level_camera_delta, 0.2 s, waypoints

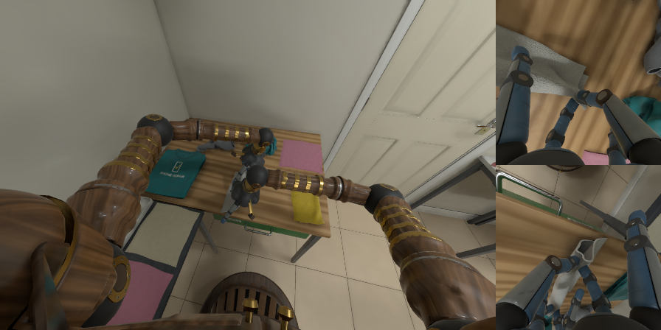R -43 733 399, -27 95 18, -79 -32 53, 1, tips 0 -9 179, 124 0 174, -1 12 180, -116 0 177. L -5 733 611, -27 95 18, -79 -33 52, 2, tips 0 11 179, 123 0 175, 0 -10 178, -122 0 175. Base. Head 11 49. Camera 1593, 0 76 65, 100 0 0

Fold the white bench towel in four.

R518513497505500508499t500522485i505500497m500466475r500500500 L518514496505500508498t500477485i506500496m500531478r494500495 B500500500
